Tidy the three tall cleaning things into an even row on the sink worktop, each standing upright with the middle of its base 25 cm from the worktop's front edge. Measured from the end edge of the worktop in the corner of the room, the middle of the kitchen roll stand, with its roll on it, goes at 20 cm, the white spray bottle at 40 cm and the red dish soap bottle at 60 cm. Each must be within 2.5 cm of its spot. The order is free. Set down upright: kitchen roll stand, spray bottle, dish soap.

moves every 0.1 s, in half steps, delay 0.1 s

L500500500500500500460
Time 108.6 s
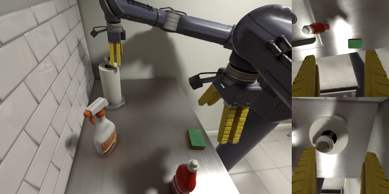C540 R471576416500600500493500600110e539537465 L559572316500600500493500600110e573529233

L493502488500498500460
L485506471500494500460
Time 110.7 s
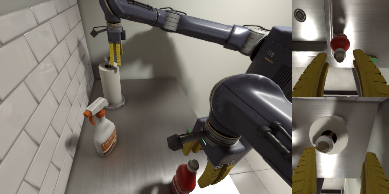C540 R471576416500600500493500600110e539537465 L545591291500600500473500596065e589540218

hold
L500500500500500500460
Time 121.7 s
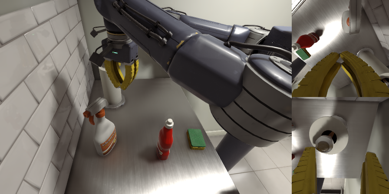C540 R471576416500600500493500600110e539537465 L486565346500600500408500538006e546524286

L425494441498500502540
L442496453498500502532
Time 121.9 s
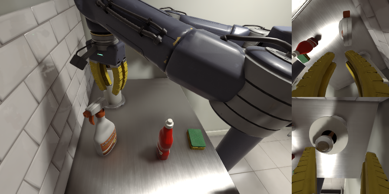C540 R471576416500600500493500600110e539537465 L478565339501600501408501538032e545522289

L459498468
L477498483
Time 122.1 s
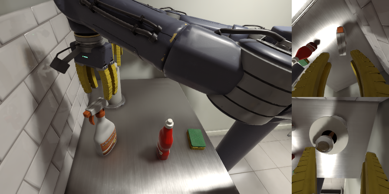C540 R471576416500600500493500600110e539537465 L471564334501600500408501538059e545521293

hold
hold
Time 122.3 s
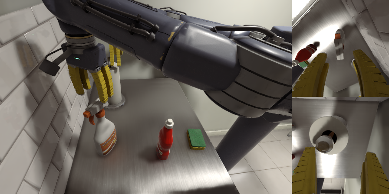C540 R471576416500600500493500600110e539537465 L468564332501600500408501538064e545521296

hold
L500518500
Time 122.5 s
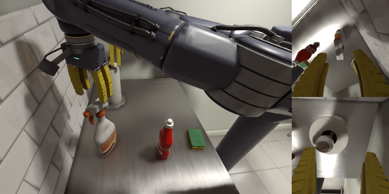C540 R471576416500600500493500600110e539537465 L468564332500600500408500538064e545521295

L502536500
L502550500500498500500
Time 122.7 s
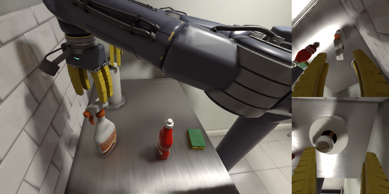C540 R471576416500600500493500600110e539537465 L468565332500600500408500538064e545522295

L502550500e495540480
L500540500500498500500
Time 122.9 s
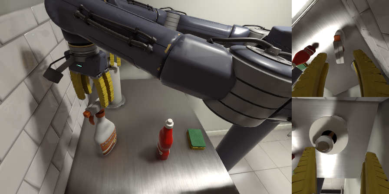C540 R471576416500600500493500600110e539537465 L469570332500600500407500538064e544525293

L500530500
L500516500
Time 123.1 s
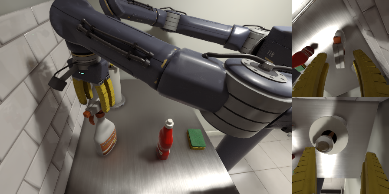C540 R471576416500600500493500600110e539537465 L469575332500600500407500537064e544529291

hold
hold
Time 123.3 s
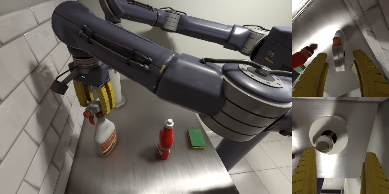C540 R471576416500600500493500600110e539537465 L469577332500600500407500537064e543530291

L500498500500500500460
L500498500500500500460
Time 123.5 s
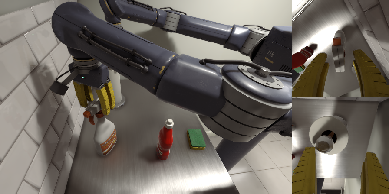C540 R471576416500600500493500600110e539537465 L469577332500600500407500537064e543530291

L500500500500500500460
hold
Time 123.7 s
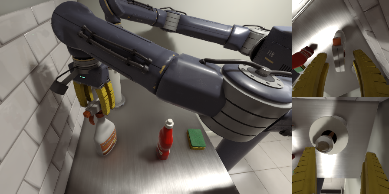C540 R471576416500600500493500600110e539537465 L469577332500600500407500537063e544530291

L500500500500500500460
L500500500500500500460
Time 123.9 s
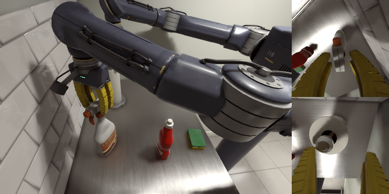C540 R471576416500600500493500600110e539537465 L469577332500600500407500537041e543530291

L500500500500500500466
hold
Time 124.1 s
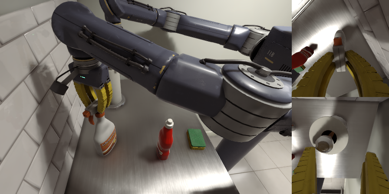C540 R471576416500600500493500600110e539537465 L469577332500600500407500537023e544530291

hold
hold
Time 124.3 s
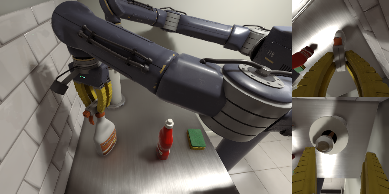C540 R471576416500600500493500600110e539537465 L469577332500600500407500537022e544530291

hold
L500486500
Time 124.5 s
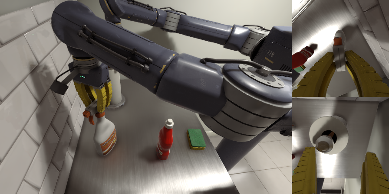C540 R471576416500600500493500600110e539537465 L469577332500600500407500537022e544530291

L504470504
L517454513
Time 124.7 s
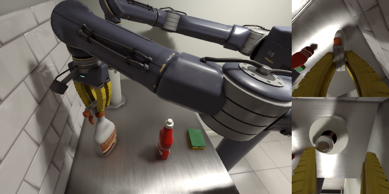C540 R471576416500600500493500600110e539537465 L469576331500600500407500537021e544530291

L533450527
L552456544
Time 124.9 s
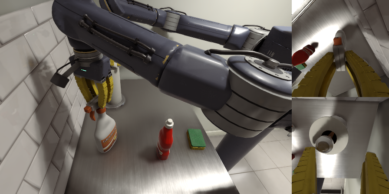C540 R471576416500600500493500600110e539537465 L471571333500600500407500537021e544527291

L569474555
L581486562
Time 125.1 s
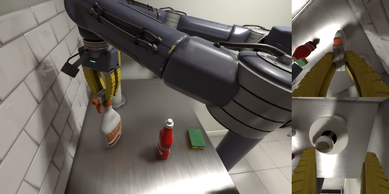C540 R471576416500600500493500600110e539537465 L477568339499600499407500537021e545525289

L583494564e501512484
L581494564
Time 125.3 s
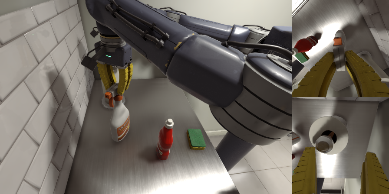C540 R471576416500600500493500600110e539537465 L486567345499600499407499537021e546524286

L581496566
L581496566
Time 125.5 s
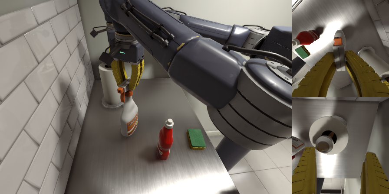C540 R471576416500600500493500600110e539537465 L494567352499600499407500537021e545526285

L581496566
L581496564
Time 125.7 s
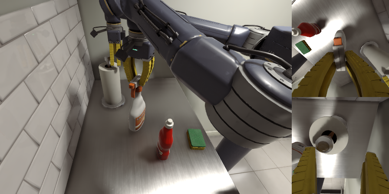C540 R471576416500600500493500600110e539537465 L503567359499600500407500537021e545527286

L577496561
L566500553e491518526
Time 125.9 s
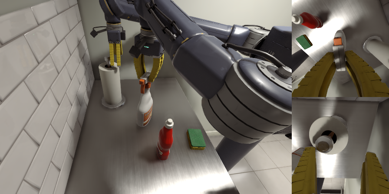C540 R471576416500600500493500600110e539537465 L511567366500600500407500537021e545527288

L554506546e491522526
L537514530e495520518
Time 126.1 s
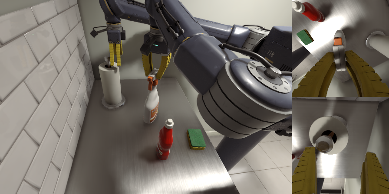C540 R471576416500600500493500600110e539537465 L518568371500600500407500537021e544529291

L523514519e496514510
L510508508e498508504
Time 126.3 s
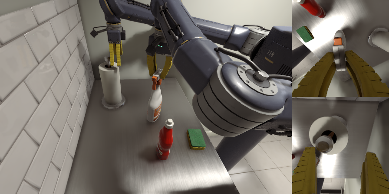C540 R471576416500600500493500600110e539537465 L522570374500600500407500537021e543531293

L504500504e500502500
Le500496498
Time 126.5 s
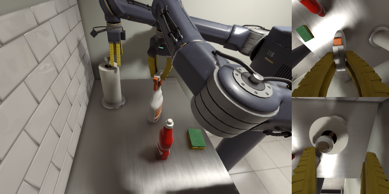C540 R471576416500600500493500600110e539537465 L522571375500600500407500537021e543533294

L500494500
L500496500
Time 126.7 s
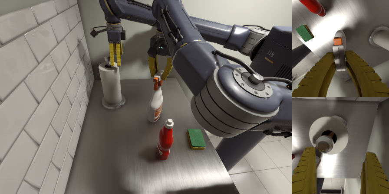C540 R471576416500600500493500600110e539537465 L523571375500600500407500537021e543533294

L500506500
L500516500
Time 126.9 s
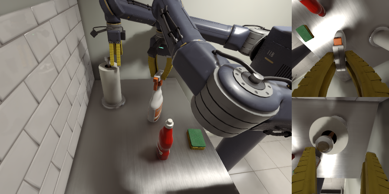C540 R471576416500600500493500600110e539537465 L522571375500600500407500537021e543533294

L500520500
L500516500
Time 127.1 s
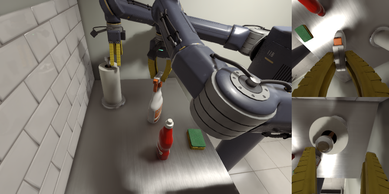C540 R471576416500600500493500600110e539537465 L522574375500600500407500537021e543534294

L500512500
L500512498500500500540
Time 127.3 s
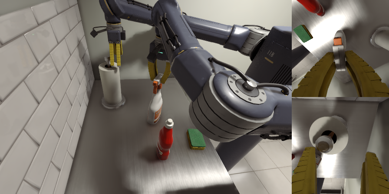C540 R471576416500600500493500600110e539537465 L522576375500600500407500537021e542536293

L500508498500500500540
L500506500500500500540
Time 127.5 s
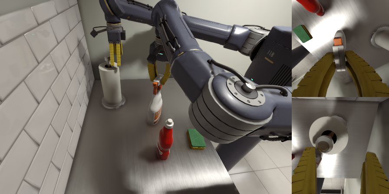C540 R471576416500600500493500600110e539537465 L523576375500600500407500537022e542537293

L500504500500500500540
L500500500500500500533
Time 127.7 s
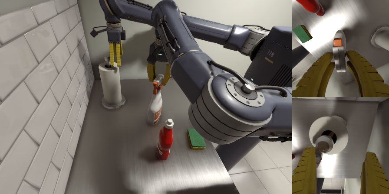C540 R471576416500600500493500600110e539537465 L522577375500600500407500537038e542537293

hold
hold
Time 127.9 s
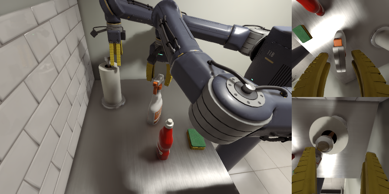C540 R471576416500600500493500600110e539537465 L522577375500600500407500537064e542537293

hold
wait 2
R500476500 L500478500
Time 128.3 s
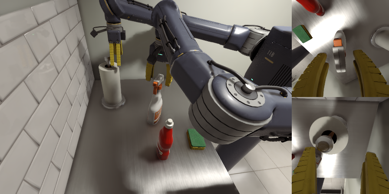C540 R471576416500600500493500600110e539537465 L522577375500600500407500537065e542537293

R500450500500500500460 L502454498500500500540
R502424500500500500460 L506428490500500500540
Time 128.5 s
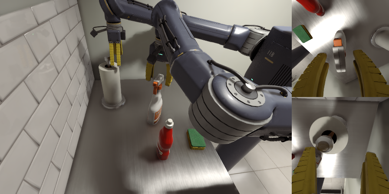C540 R471574416500600500493500600110e539536464 L522576375500600500407500537065e542536293

R500414500500500500460 L511414479500500500540
R500422498 L522416457500500500540e516446465
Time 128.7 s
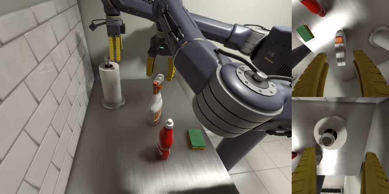C540 R471566416500600500493500600110e539530463 L523568374500600500407500537065e543530293

R500444498500500500460 L535430436500500500538
R500472500500500500466 L540450420
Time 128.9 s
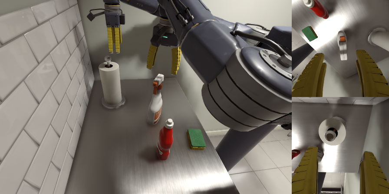C540 R471558416500600499493501600097e540524461 L525559370500600500407500537084e545524290

R500490500 L546464414
L546478414
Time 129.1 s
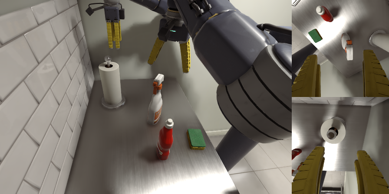C540 R471554416500600499493501600072e540521460 L529553362499600500407499537105e548520281

L544484416e529498423
L535490432
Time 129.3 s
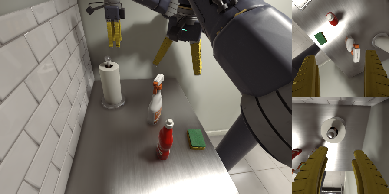C540 R471554416500600499493501600064e540521460 L534550353499600500407499537110e551519272

L526494453
L513498477
